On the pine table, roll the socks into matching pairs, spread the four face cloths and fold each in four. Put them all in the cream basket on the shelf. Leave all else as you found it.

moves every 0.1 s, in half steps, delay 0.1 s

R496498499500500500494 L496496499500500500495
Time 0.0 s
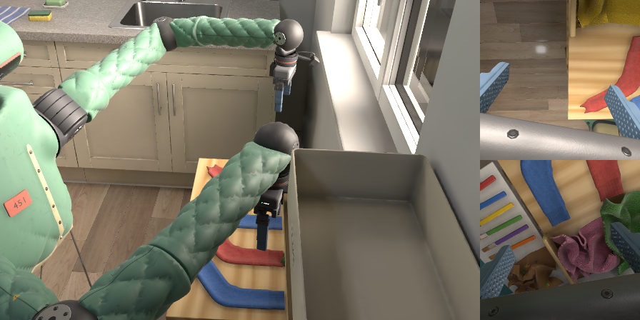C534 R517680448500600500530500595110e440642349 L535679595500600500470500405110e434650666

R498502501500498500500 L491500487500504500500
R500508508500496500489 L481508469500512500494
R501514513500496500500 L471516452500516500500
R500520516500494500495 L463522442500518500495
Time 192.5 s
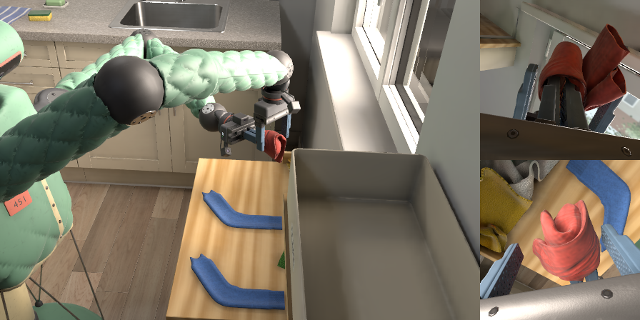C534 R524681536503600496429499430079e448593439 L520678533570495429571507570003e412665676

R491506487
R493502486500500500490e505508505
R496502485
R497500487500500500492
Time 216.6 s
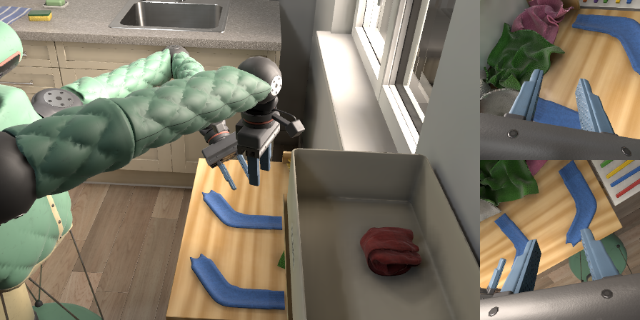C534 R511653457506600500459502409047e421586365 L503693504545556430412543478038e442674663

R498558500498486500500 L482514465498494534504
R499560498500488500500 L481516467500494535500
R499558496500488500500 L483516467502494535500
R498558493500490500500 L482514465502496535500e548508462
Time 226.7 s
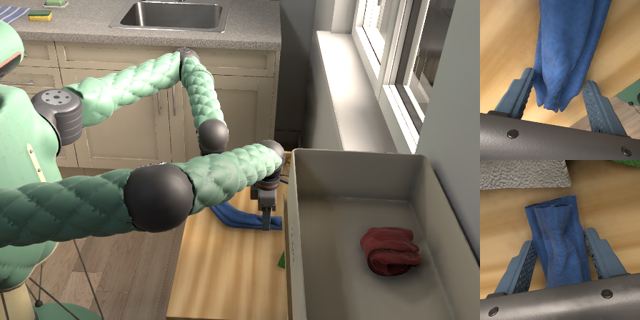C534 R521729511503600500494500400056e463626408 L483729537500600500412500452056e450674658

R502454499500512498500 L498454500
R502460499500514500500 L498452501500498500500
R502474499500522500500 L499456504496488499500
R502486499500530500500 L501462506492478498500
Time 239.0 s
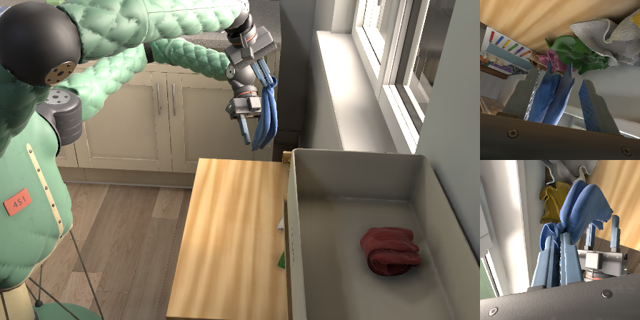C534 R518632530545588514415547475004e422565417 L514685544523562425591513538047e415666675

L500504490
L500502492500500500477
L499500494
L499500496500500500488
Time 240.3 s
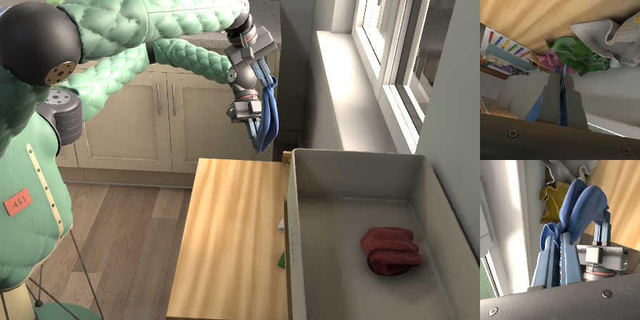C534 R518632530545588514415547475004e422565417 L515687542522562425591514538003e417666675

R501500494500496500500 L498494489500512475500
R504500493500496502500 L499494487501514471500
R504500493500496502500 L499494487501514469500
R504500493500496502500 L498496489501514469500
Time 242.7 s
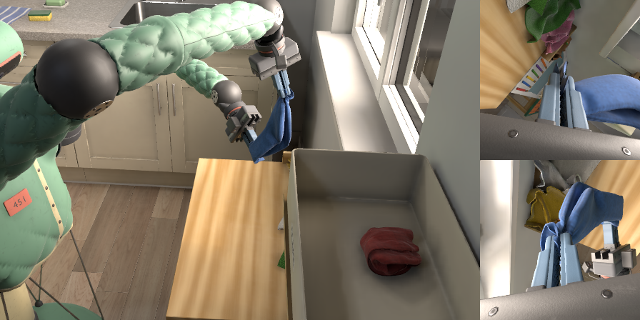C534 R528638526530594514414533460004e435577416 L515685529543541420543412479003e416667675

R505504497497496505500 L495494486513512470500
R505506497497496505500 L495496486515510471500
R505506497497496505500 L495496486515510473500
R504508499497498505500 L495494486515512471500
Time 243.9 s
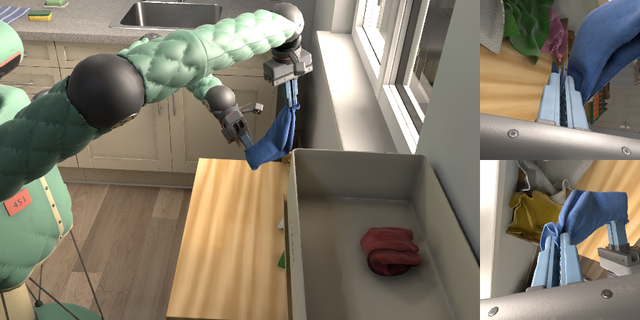C534 R533645527516598508414518453004e443586423 L513684523549538421478418447003e421668673

R502512507497498505500 L496494491515510471500
R502512507497498505500 L497496489515510471500
R502514509497498505500 L494494490517510471500
R502514507497498505500 L495494488517510471500
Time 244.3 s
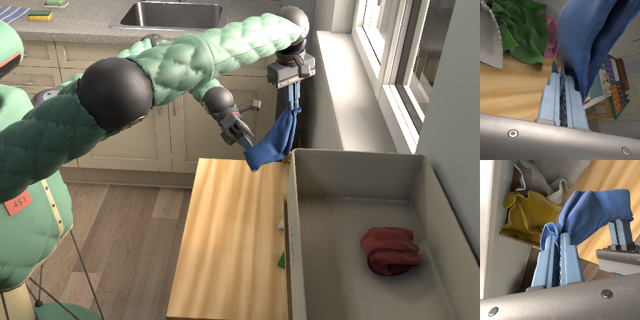C534 R534648529512599506414513451004e446589427 L513683521551537422458431441003e422668673

R501512506497498505500 L496494491517510473500
R499510504499496504500 L496494491517510471500
R497510503499496504500 L496492491517510471500
R497510503497498505500 L494492490517510473500
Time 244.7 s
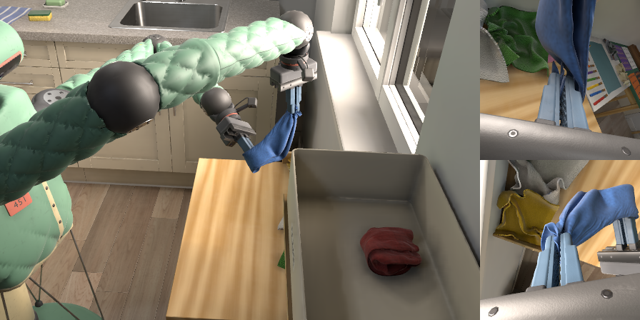C534 R535651530508600505415510449004e448592430 L513683520552536423441449437003e424668672

R497512505497498505500 L496492491517510471500
R496514507497498505500 L496494491517510471500
R497516505497498505500 L496494491519510472500
R495514505497498503500 L496494491519510472500
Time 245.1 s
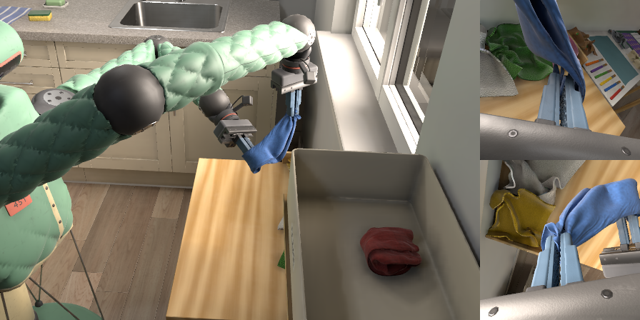C534 R535655532504600503415505448004e449594433 L512682518554535423429470436003e425669672

R495512503497498503500 L496494491519510472500
R495514505497498503500 L494494492519510474500
R495516505497498503500 L496494493519508472500
R495514505497498503500 L497494495517508471500
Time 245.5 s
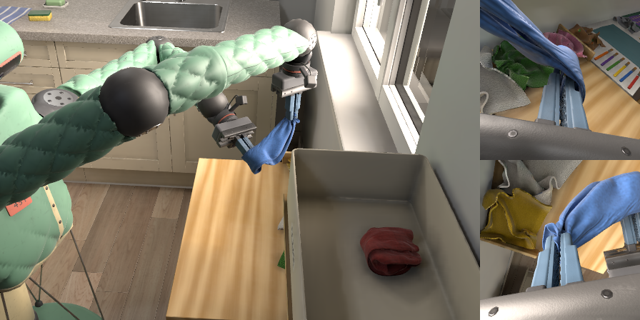C534 R535658533501600501415502447004e451597435 L512681517555535424421494439003e427669671

R493514504497498505500 L497494495519510472500
R493514504 L497494495519510474500
R495512505499498504500 L497494495519510474500
R495510503499496504500 L497494497519510474500
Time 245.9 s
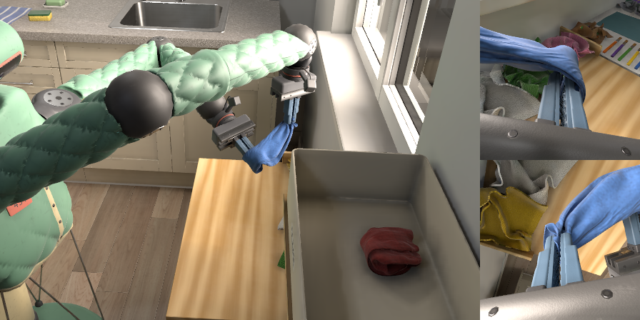C534 R534662534499600499416498446004e452599437 L512681516557533425418518446003e427669671

R495508503 L499494498519508474500
R495504503498498501500 L499494498513506482500
L497496497
hold
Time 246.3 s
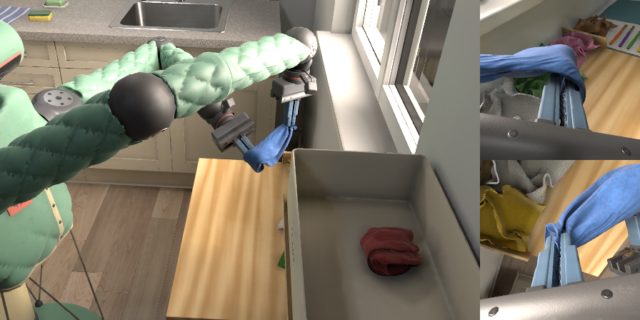C534 R534664535497600498417496444004e453600439 L512680516558533425419535453003e428669670

hold
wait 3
L497498497
Re509518514 Le500494500
hold
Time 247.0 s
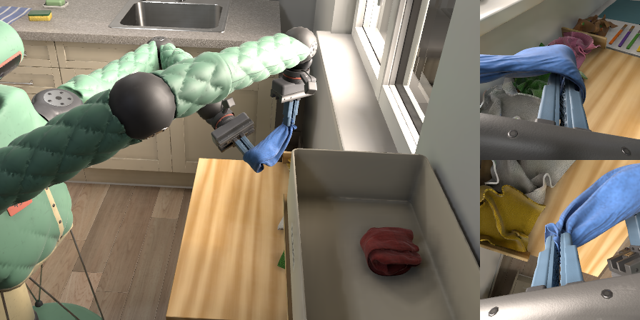C534 R534664535497600498417496444004e453601439 L512681516558533425419534453003e428669670

hold
hold
hold
R494498499 L496496499507504487500
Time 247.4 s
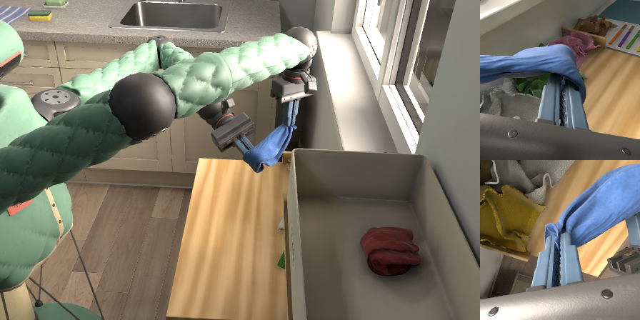C534 R534664535497600498417496444004e453601439 L512680516558533425419534453003e428668670

R494500499500498502500 L496496499516508477500
R494500499497498503500 L497496497521510472500
R494502499497498503500 L499494498521510472500
R492502498497498503500 L498494500521510472500
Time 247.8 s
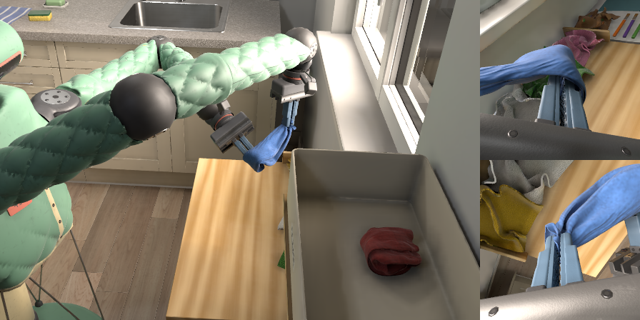C534 R533665535495600496418494443004e453601439 L512680516559532426423551461003e428668670

R492502498 L496496499519510472500
R492502498500498502500 L497496497519508474500
R492502498499498504500 L497496497521508474500
R492502498497498503500 L499494498521510474500
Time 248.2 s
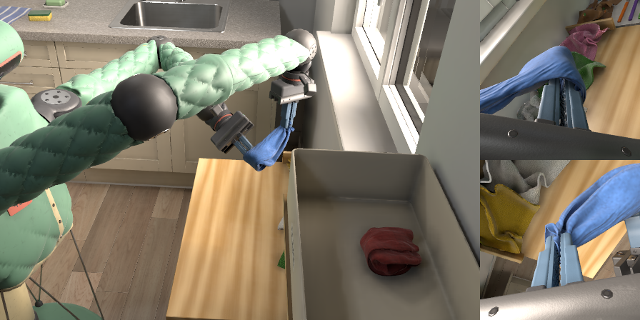C534 R532666535493600495419492442004e454602440 L512680516560531426433570475003e428668670

R492502498498498501500 L498496500521510472500
R492502498498498501500 L498496500521510472500
R493502496500498502500 L496496499521510472500
R492504498499498504500 L496494499521510474500
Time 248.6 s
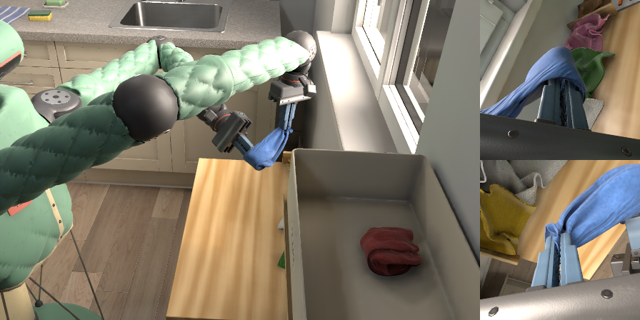C534 R531667535492599493420489442004e454602441 L512680516561531427447584491003e428668670

R493502496 L498496500521508474500
R492502498498498501500 L498496500521508474500
R492502498498498501500 L499496498521510472500
R492504498498498501500 L498494500521510474500
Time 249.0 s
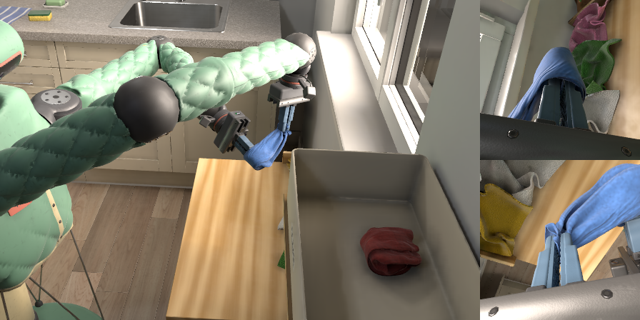C534 R530668535490599492421487441004e454603441 L512679516562530427463593507003e427668671

R493504496500498502500 L498496500521508474500
R493504496500498502500 L496496499521508474500
R492504498499498504500 L497496497521510472500
R492500498497498503500 L498496500521510472500
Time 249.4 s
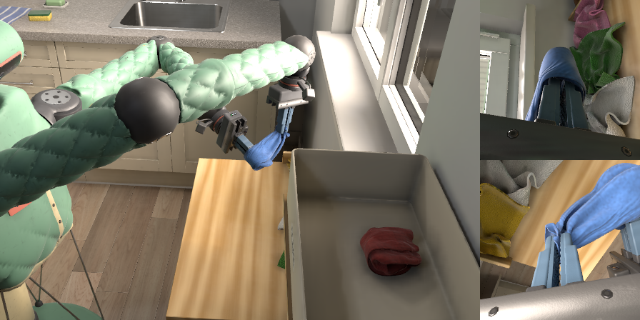C534 R529670534489599491421486440004e455604441 L512679516563529428482596523003e427668671

R495498497498498501500 L498496500521508474500
R495496495 L496496499521508474500
R493496494500498502500 L497496497523510475500
R493496494 L499496498523510475500
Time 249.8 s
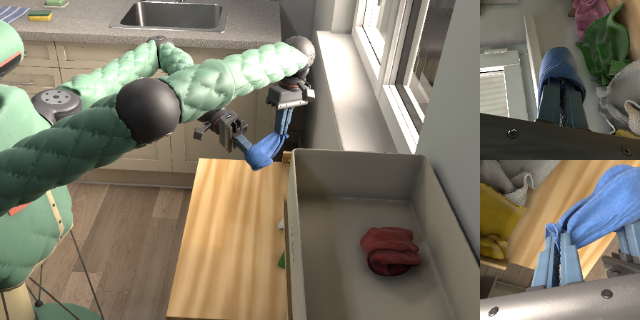C534 R529670534487599490422484439004e455604441 L512679517563528428503592538003e427669671

R493496496498498501500 L499496498521508474500
R493496494 L498496500521508472500
R493496496500498502500 L496496499521508474500
R493498494 L496496499523510475500
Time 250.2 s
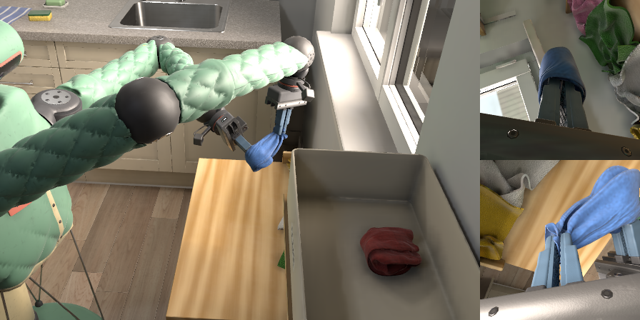C534 R528670533487598489423482438004e455604441 L512679517564528428522583551003e427669671

R493498494500500502500 L497498497523510475500
R493498494498500501500 L499498498523508473500
R491496496498498501500 L498496500523508473500
R491498496 L496496499523508475500
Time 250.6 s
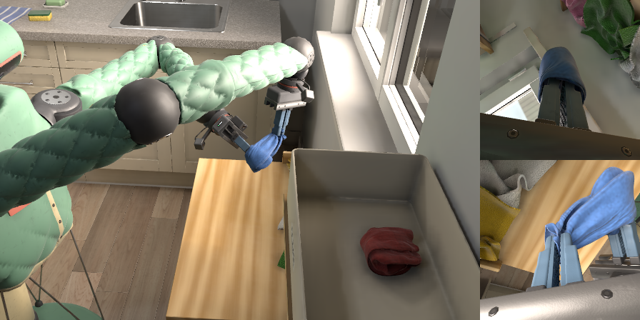C534 R527670533485598488424481438004e455604440 L512679517565527429539568562003e427669671

R491498494 L496496499523508475500
R492498492500500502500 L497496497523510475500
R491498494 L497496497523510475500
R491500496500498502500 L496496499521508474500
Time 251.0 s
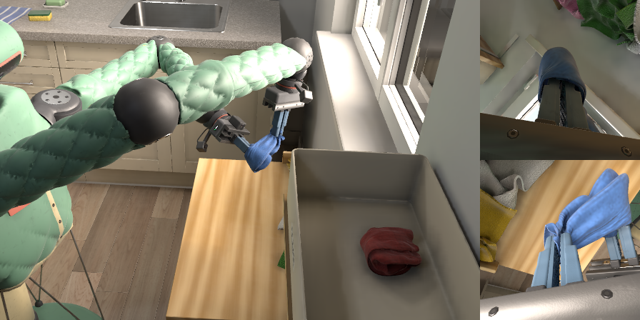C534 R525671531484598487424480438004e455603439 L512679517565527429556546569003e427669671

R491500496 L496496499521508474500
R491498494498500501500 L498496500523510475500
R491498494 L499496498522510477500
L499496498514506485500
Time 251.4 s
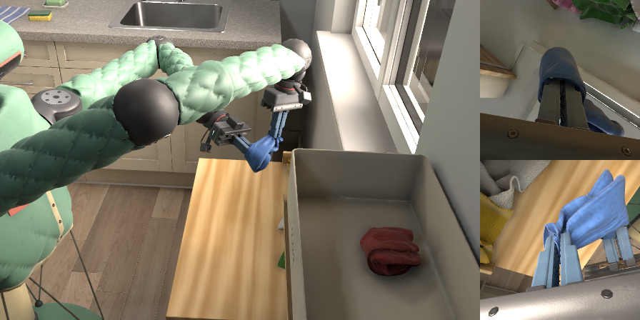C534 R524671531484598486425479438004e454603438 L512679517565526429566527570003e427669671

hold
L497498497500500498500
hold
hold
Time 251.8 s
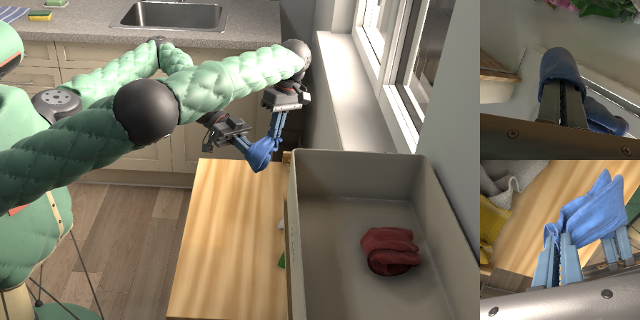C534 R524671531484598486425479438004e454603438 L512679517565526429568521570003e427669671

L498496500
hold
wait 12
R495500497 L497496497509504488500
R493500494 L499496498516508477500
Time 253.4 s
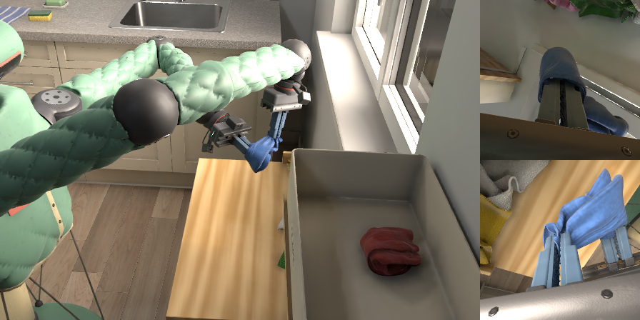C534 R524671531484598486425479438004e454603438 L512679517565526429568520570003e427669671

R494500492500500502500 L501496496519510472500
R496498493 L501496496520510470500
R498496493498500501500 L501496494518508469500
R498494493 L501496494516508469500
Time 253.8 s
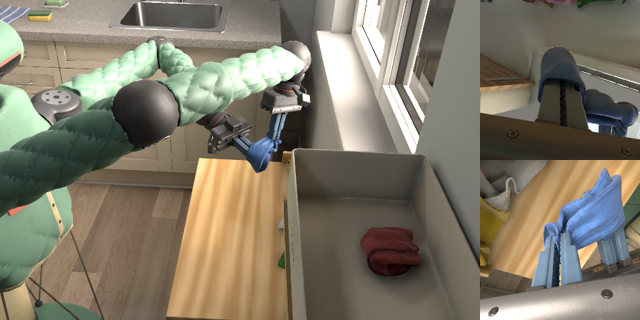C534 R523672529483597486425478438004e455603437 L513678516566522428575496566003e427669671

R496494493500502502500 L503498495516508469500
R496494491500502502500e503508513 L503498495516508467500
R497494489 L503496495516508467500
R496494491 L501494494516508467500
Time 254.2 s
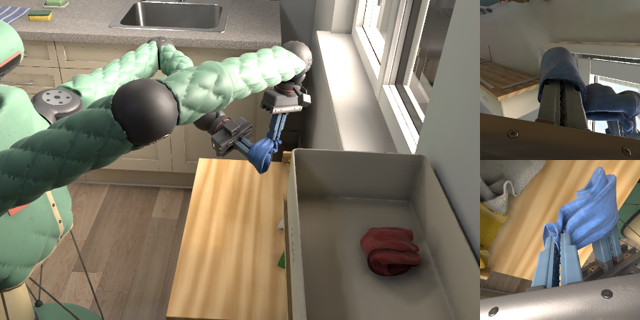C534 R523671528482597485425476439004e454602437 L514679515566515426574468559003e427670671

R496496491500502502500 L501494494516508467500
R496496491 L503496495514506466500
R497496489 L503494495514506466500
R496494491498502500500 L501494494516506467500
